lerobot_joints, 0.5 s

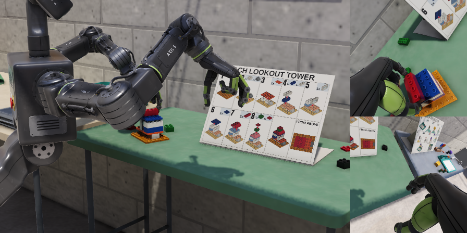R joints 103 75 -69 109 73 -98 50, 449 -408 249, 1 0 -100, 92 -39 1, 73, tips 15 3 125, 23 91 125, 6 91 125, -10 41 66, -22 39 59. L joints 108 43 -101 133 65 -87 99, 410 132 104, -2 0 -100, -99 -14 2, 39, tips 16 -10 124, 15 -83 126, 6 -45 63, -10 -43 56, -22 -42 51. Torso joints 287. Base. Camera -160 -1637 564, 34 90 -25, 93 -36 -1
{"right_j1.pos": 102.6, "right_j2.pos": 75.4, "right_j3.pos": -69.2, "right_j4.pos": 109.2, "right_j5.pos": 72.8, "right_j6.pos": -97.7, "right_j7.pos": 50.5, "right_grip.pos": 76, "right_thumb_x.pos": 14.6, "right_thumb_y.pos": 2.7, "right_thumb_z.pos": 124.6, "right_index_x.pos": 23.1, "right_index_y.pos": 91.1, "right_index_z.pos": 125.2, "right_middle_x.pos": 6.1, "right_middle_y.pos": 90.8, "right_middle_z.pos": 125.1, "right_ring_x.pos": -9.7, "right_ring_y.pos": 40.7, "right_ring_z.pos": 65.6, "right_little_x.pos": -21.5, "right_little_y.pos": 39.4, "right_little_z.pos": 59.4, "left_j1.pos": 108.3, "left_j2.pos": 43.2, "left_j3.pos": -101.5, "left_j4.pos": 132.6, "left_j5.pos": 64.8, "left_j6.pos": -87.0, "left_j7.pos": 99.1, "left_grip.pos": 41, "left_thumb_x.pos": 15.5, "left_thumb_y.pos": -10.1, "left_thumb_z.pos": 124.4, "left_index_x.pos": 15.0, "left_index_y.pos": -83.4, "left_index_z.pos": 125.6, "left_middle_x.pos": 6.4, "left_middle_y.pos": -45.2, "left_middle_z.pos": 62.5, "left_ring_x.pos": -10.1, "left_ring_y.pos": -43.2, "left_ring_z.pos": 55.7, "left_little_x.pos": -22.1, "left_little_y.pos": -41.5, "left_little_z.pos": 50.7, "t1.pos": 287.5, "forward.pos": 0.0, "left.pos": 0.0, "turn_left.pos": 0.0}

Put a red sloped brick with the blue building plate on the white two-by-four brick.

{"right_j1.pos": 102.6, "right_j2.pos": 75.5, "right_j3.pos": -69.2, "right_j4.pos": 109.2, "right_j5.pos": 72.9, "right_j6.pos": -97.7, "right_j7.pos": 50.5, "right_grip.pos": 77, "right_thumb_x.pos": 14.7, "right_thumb_y.pos": 2.8, "right_thumb_z.pos": 124.6, "right_index_x.pos": 23.2, "right_index_y.pos": 91.5, "right_index_z.pos": 125.3, "right_middle_x.pos": 6.1, "right_middle_y.pos": 90.6, "right_middle_z.pos": 125.1, "right_ring_x.pos": -9.7, "right_ring_y.pos": 40.7, "right_ring_z.pos": 65.0, "right_little_x.pos": -21.5, "right_little_y.pos": 39.6, "right_little_z.pos": 59.1, "left_j1.pos": 107.9, "left_j2.pos": 43.4, "left_j3.pos": -101.5, "left_j4.pos": 132.2, "left_j5.pos": 64.5, "left_j6.pos": -86.4, "left_j7.pos": 98.9, "left_grip.pos": 25, "left_thumb_x.pos": 15.9, "left_thumb_y.pos": -25.1, "left_thumb_z.pos": 123.3, "left_index_x.pos": 16.1, "left_index_y.pos": -68.7, "left_index_z.pos": 124.6, "left_middle_x.pos": 6.4, "left_middle_y.pos": -44.4, "left_middle_z.pos": 63.1, "left_ring_x.pos": -10.2, "left_ring_y.pos": -43.4, "left_ring_z.pos": 55.6, "left_little_x.pos": -21.7, "left_little_y.pos": -41.5, "left_little_z.pos": 50.7, "t1.pos": 287.5, "forward.pos": 0.0, "left.pos": 0.0, "turn_left.pos": 0.0}
